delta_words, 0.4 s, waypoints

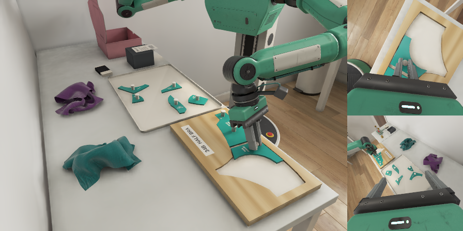R -132 119 1084, -4 64 -77, -99 7 10, 110. L 208 460 532, 24 93 -26, -72 -1 -69, 14. Base. Camera 501, -2 56 83, 100 3 0

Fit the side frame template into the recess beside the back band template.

R right 0 L left 2 down 1 away 9 tipaway 0 close 6 B500500500
